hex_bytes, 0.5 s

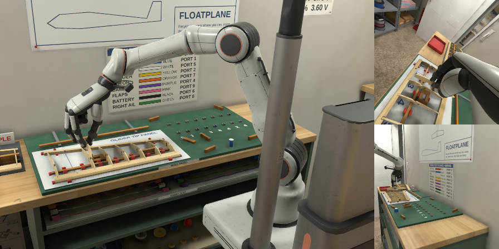R -318 571 1152, -3 100 -4, -89 -5 -44, 0, tips 21 54 176, 34 75 178, 8 76 178, -14 59 84, -31 57 76. Camera 669, 2 40 92, 100 -4 0

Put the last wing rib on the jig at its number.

884A179397FB809818FFF800800800800800800800800800800800800800800800
